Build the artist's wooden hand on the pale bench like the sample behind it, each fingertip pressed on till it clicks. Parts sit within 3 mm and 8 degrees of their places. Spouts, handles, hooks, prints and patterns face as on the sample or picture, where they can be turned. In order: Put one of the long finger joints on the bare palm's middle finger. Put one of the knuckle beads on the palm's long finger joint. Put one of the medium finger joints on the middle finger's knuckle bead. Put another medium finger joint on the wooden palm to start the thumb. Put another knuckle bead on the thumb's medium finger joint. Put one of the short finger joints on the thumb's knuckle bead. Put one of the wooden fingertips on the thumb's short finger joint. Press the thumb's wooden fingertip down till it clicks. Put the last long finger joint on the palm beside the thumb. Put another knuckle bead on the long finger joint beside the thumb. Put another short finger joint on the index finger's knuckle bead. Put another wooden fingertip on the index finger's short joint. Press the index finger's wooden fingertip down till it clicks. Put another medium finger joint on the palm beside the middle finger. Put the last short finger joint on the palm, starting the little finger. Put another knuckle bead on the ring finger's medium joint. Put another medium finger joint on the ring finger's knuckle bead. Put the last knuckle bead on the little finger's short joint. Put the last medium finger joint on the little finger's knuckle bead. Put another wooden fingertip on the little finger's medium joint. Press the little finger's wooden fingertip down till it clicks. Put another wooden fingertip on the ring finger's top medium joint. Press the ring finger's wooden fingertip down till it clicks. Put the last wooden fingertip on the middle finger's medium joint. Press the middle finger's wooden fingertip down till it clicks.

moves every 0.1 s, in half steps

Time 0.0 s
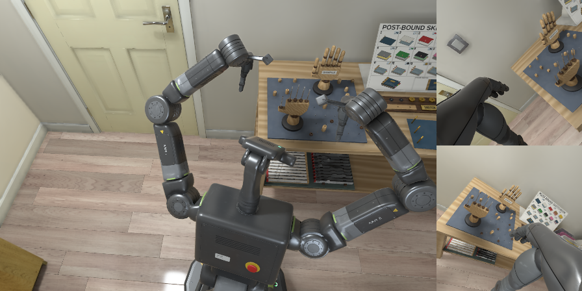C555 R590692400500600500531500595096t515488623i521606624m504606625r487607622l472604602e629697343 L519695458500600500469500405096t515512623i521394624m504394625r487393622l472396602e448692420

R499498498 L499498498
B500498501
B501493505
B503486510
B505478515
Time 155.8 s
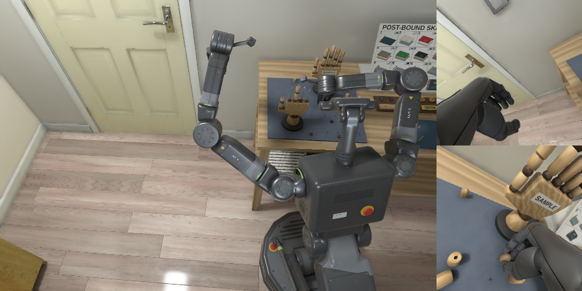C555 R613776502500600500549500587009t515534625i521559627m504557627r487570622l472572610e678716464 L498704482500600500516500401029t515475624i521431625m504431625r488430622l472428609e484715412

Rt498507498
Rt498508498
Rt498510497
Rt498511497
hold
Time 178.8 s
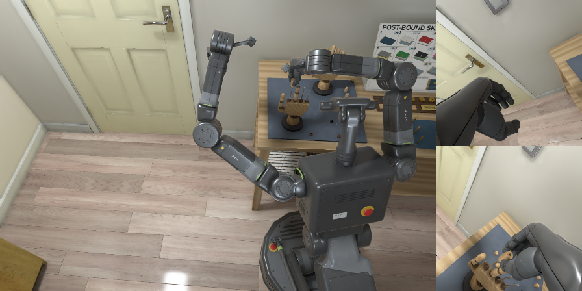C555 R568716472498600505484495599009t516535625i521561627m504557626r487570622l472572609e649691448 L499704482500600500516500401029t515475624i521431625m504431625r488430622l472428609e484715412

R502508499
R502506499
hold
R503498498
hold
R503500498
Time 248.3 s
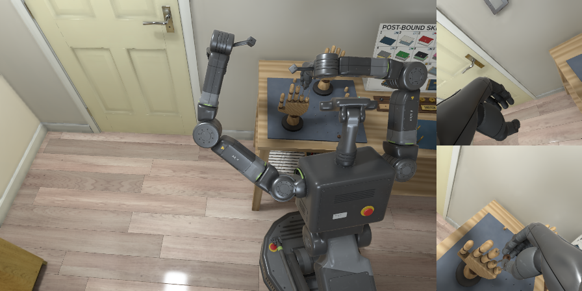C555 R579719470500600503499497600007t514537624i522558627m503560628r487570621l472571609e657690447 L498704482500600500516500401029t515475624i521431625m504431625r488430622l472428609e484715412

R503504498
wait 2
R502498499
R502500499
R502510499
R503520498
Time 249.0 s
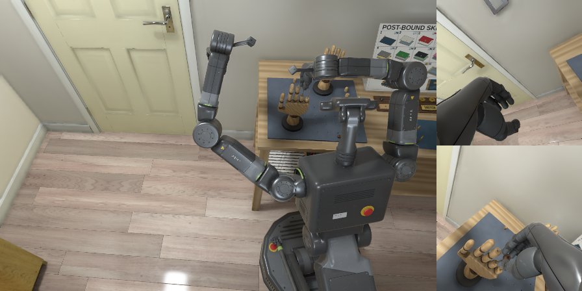C555 R579721470500600503499497600007t514537624i522558627m503560628r487570621l472571609e657690448 L498704482500600500516500401029t515475624i521431625m504431625r488430622l472428609e484715412

R503536498
R502546499
R502542499
R503528498
R503514498
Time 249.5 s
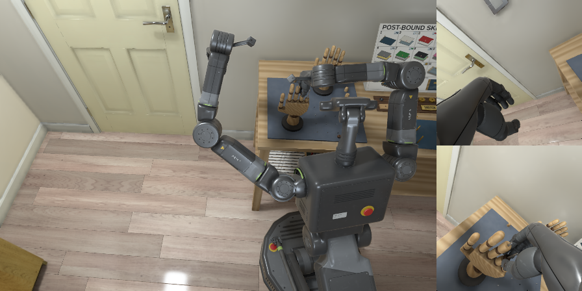C555 R579730470500600503499497600007t514537624i522558627m503560628r487570621l472571609e658693451 L498704482500600500516500401029t515475624i521431625m504431625r488430622l472428609e484715412

hold
hold
hold
Rt499500500i500498499m500498499
R501498497t500501500i500500501m500499500
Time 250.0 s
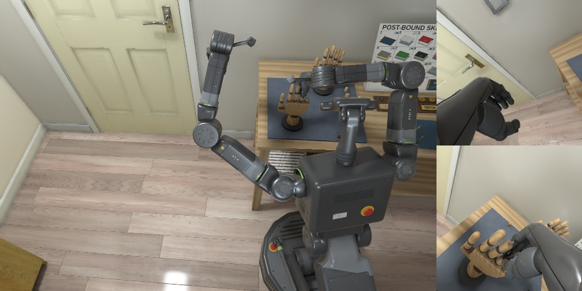C555 R579731470500600503499497600007t514537624i522558627m503560628r487570621l472571609e658693451 L498704482500600500516500401029t515475624i521431625m504431625r488430622l472428609e484715412

R501490497t500499500i500501500m500501500r500501500l500501500
R502480499t500499500i500502500m500502500r500502500l500502500
R503468498t500498500i500502499m500503500r500503500l500503500
R502458496t500498500i500506500m500503500r500504500l500504500
R502450496t501492499i500514498m501507498r500508500l500508500
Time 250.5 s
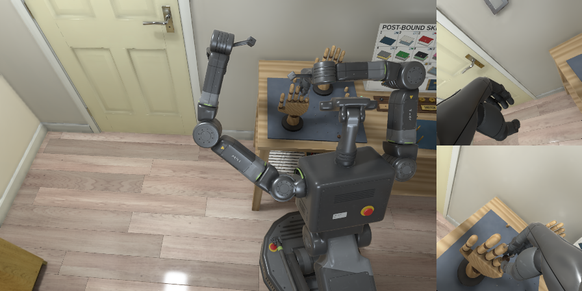C555 R579726470500600503499497600013t513533625i521558628m503563628r487573621l472574609e657692449 L498704482500600500516500401029t515475624i521431625m504431625r488430622l472428609e484715412

R502446499t501490500i500519497m501508498r500510500l501508500
R509454506499498503500t501493500i500510496m500505498r500506500l500506500
R515468516500496507500i500501499r500501500l500501500
R528486532498490516500m500499499r500497500l500498500e549514516
R539506546497486521500r500496500l500496500
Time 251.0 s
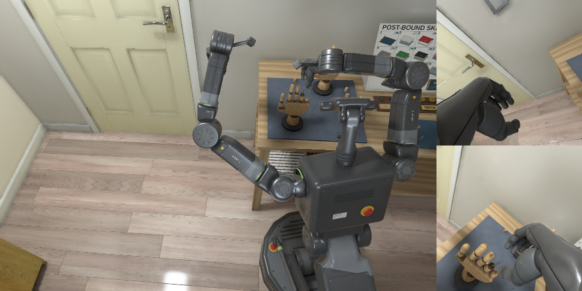C555 R581717474495600502496498600031t514525625i521571625m504570625r487580622l472581609e661691449 L498704482500600500516500401029t515475624i521431625m504431625r488430622l472428609e484715412

R545528555496484527500i500498500r500496500l500496500
R541544557493482530500r500496500l500496500
R532562553493480533500r500496500l500496500
R523576547493480533500r500495500l500495500
R515590538490482533500r500495500l500495500
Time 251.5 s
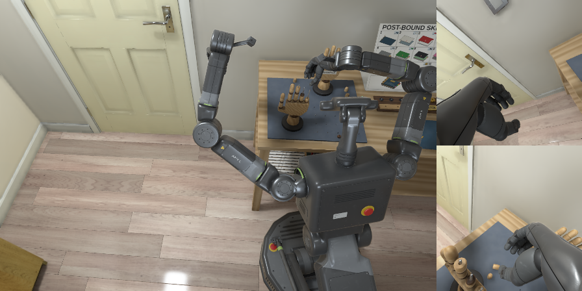C555 R588730487469595494480500598030t514524625i521569625m504569625r487573622l472574609e684709459 L499704482500600500516500401029t515475624i521431625m504431625r488430622l472428609e484715412

R510598534487482532500r500496500
R508604531487482532500e559602517
R508608531489482531500e553598509
R507602526488484526500e544596505
R505594523489486524500e531590504
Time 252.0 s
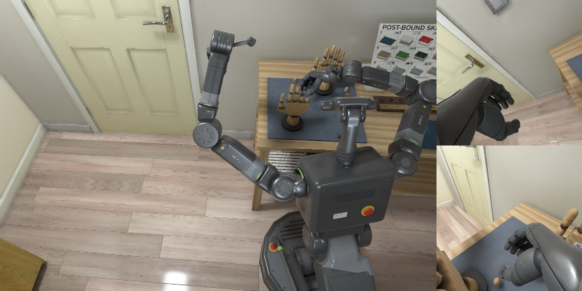C555 R589756495448582477464503593030t514525625i521569625m504569625r487569622l472571609e699735463 L499704482500600500516500401029t515475624i521431625m504431625r488430622l472428609e484715412

R503574515492490517500e520568501
R501550509495496510500e509538499
R500522500
R502506499500500500500
hold
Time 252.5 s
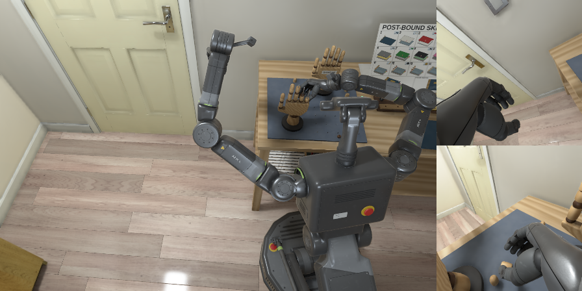C555 R589768497442576472459503591030t514525625i521569625m504569625r487569622l472571609e702744463 L499704482500600500516500401029t515475624i521431625m504431625r488430622l472428609e484715411

hold
Rt507497500i500502500m500496501r500496500l500494500
Rm500492497r499492498l500493499
Ri500502500m500492497r499492498l500493499
Rm501492497r500492497l501493499
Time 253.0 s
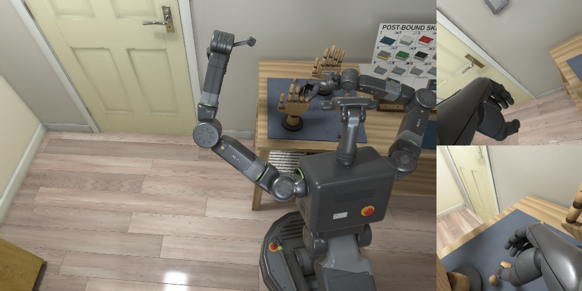C555 R589768497442577471459504591030t521522625i521571625m504562623r487562620l472564609e701744463 L499704482500600500516500401029t515475624i521431625m504431625r488430622l472428609e484715411

Rm501493497r501493497l501493499
Rm500493496r501493497l501493498
Rm500493496r501493497l502494498
Rm500493496r501493496l502494498
Rm500493496r501493496l502494498
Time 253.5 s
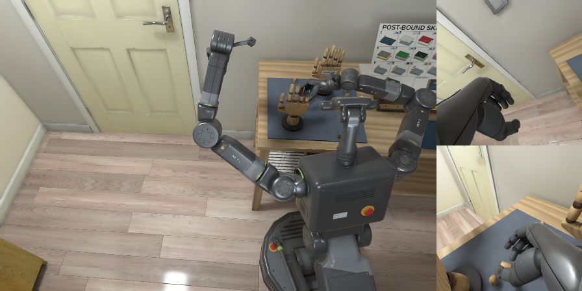C555 R589768497442577471460504591024t521522625i521571625m505551618r488551615l474554606e701744463 L499704482500600500516500401029t515475624i521431625m504431625r488430622l472428609e484715411

Rm500494496r501494496l502494497
Rm500494495r501494496l503494497
Rm501494495r501494496l503495497
R501500497m500493494r501493494l503494496
R501508497m500493494r501493494l502494496
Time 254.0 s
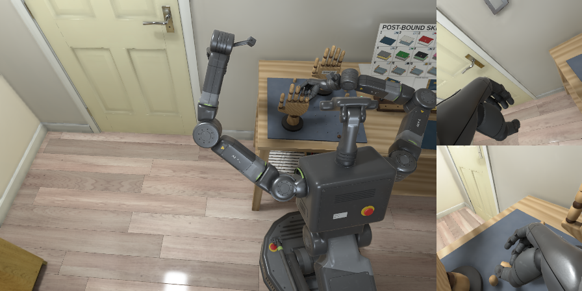C555 R589768497442577472460503591019t521522625i521571625m505541610r490541608l478545601e701744463 L499704482500600500516500401029t515475624i521431625m504431625r488430622l472428609e484715411

R502518499500498500500m500494494r501494494l502494496
R502524499m500494493r501494494l503494495
R502526499500498500500m500494493r501494494l503495495
R501528497500496500500m500496494r501495493l503495495
R502526499m500498495r500495493l503496495
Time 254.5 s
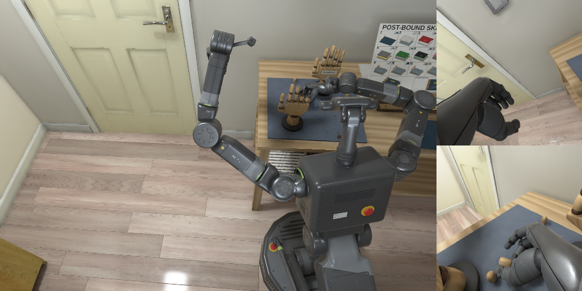C555 R589774497443577470458504590014t521522625i521571625m505531599r491531598l480535594e702748463 L499704482500600500516500401029t515475624i521431625m504431625r488430622l472428609e484715411

R500526500m500499496r500496494l503497496
R502522499500498500500m500499497r500497495l503498497
R501514497m500500497r500499496l503499497
Rm500500497
Rm500500497r500500497l502500498
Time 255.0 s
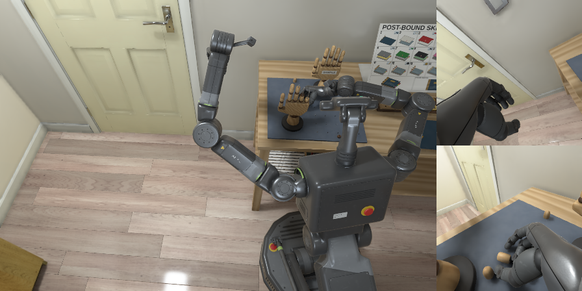C555 R589779497443577469456504590014t521521625i521571625m505530592r491527590l481531588e702750463 L499704482500600500516500401029t515475624i521431625m504431625r488430622l472428609e484715411

Rm500500497r500500497l503500497
Rt499508500i500495500m500500497r500500497
Rt499511500m500500497r500500497l503500497
Rt499511500m501501497r500500497l502500497
Rt500507500i500496500
Ri500496500m500501497r500501497l503500497
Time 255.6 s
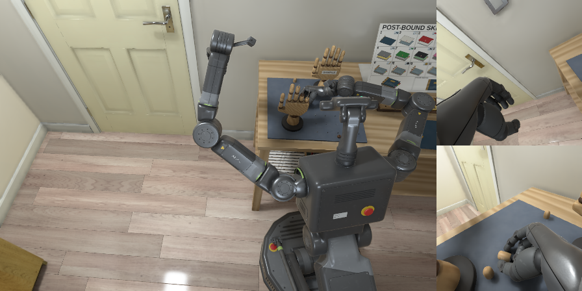C555 R589779497443577469456504590000t521533625i521566625m506531588r492527585l481531584e702750463 L499704482500600500516500401029t515475624i521431625m504431625r488430622l472428609e484715411

Ri500496500m500501497l503500497
Ri500496500m500501497r499501498l502500497
Rt500503499i500496500m500501497r499501498l502500497
Rt500504499i500496500m500501497r499501498l502500497
Rt501506498i499496500m500501497r500501498l502500497
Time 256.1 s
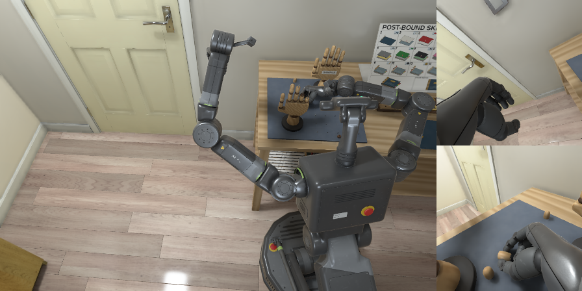C555 R589779497443577469456504590000t521534625i522563626m506532583r491528580l481531581e702750463 L499704482500600500516500401029t515475624i521431625m504431625r488430622l472428609e484715411

Rt501506498i499495499m500501497r500501498l502500497
Rt502507498i499494499m500501497r500501498l502500497
hold
hold
hold
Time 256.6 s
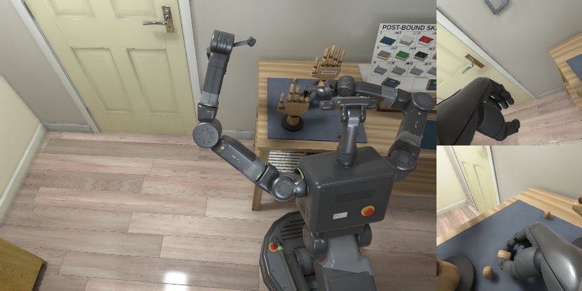C555 R589779497443577469456504590000t522536624i521564627m506534579r492529577l481531578e702750463 L499704482500600500516500401029t515475624i521431625m504431625r488430622l472428609e484715411

hold
hold
R502490499
R502482499
R502470499503498498500
R503466498505496492500
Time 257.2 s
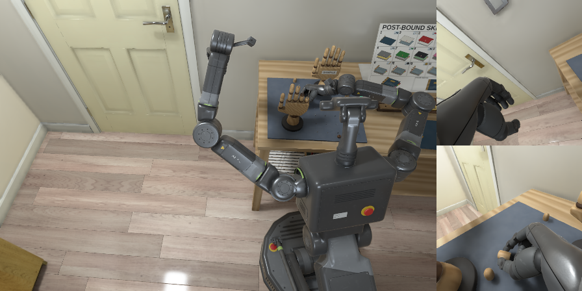C555 R589777497444577469456504590000t522536624i521564627m506534579r492529577l481531578e702749463 L499704482500600500516500401029t515475624i521431625m504431625r488430622l472428609e484715411

R508468497507492486500
R512476497512488478500
R515484497516484473500
R517490496518482469500
R516496495518482469500
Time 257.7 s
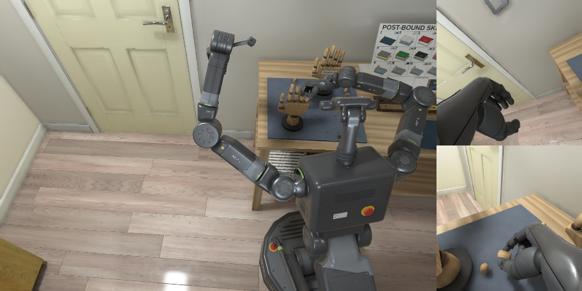C555 R592771497461588473448503585000t522536624i521564627m506534579r492529577l481531578e698742465 L499704482500600500516500401029t515475624i521431625m504431625r488430622l472428609e484715411

R516498495521482470500e482468505
R516498495522482472500e485468503
R514498496522482472500
R514498496522482472500
R512498497525482472500
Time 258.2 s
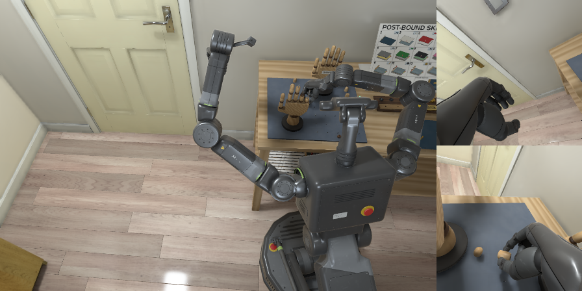C555 R597772497491599488435504576000t522536624i521564627m506534579r492529577l481531578e694734465 L499704482500600500516500401029t515475624i521431625m504431625r488430622l472428609e484715412

R512498497526482474500
R509498496526482474500
R509498499526484474500
R506496498527484475500
R504494500528484477500
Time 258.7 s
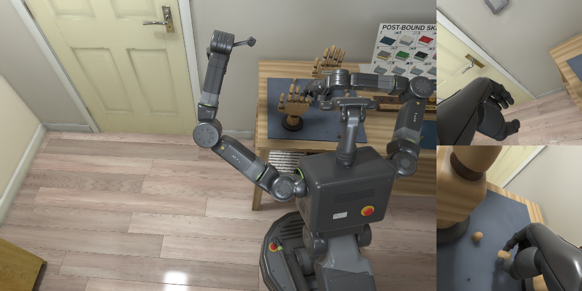C555 R600772498515598511425504566000t522536624i521564627m506534579r492529577l481531578e690729466 L498704482500600500516500401029t515475624i521431625m504431625r488430622l472428609e484715412

R504494500530484476500
R504494500531484478500
R504496500531484478500
R506494501530486481500
R504494502530486481500
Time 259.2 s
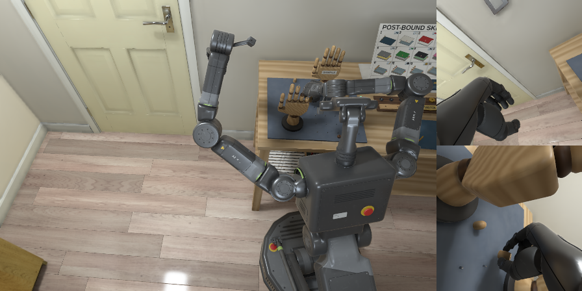C555 R602770499530587540417503556000t522536624i521564627m506534579r492529577l481531578e687724465 L498704482500600500516500401029t515475624i521431625m504431625r488430622l472428609e484715412

R503496501530484481500
R504502500530484481500e492486498
R506508501530486483500
R506518501526488488500
R504528500518492491500
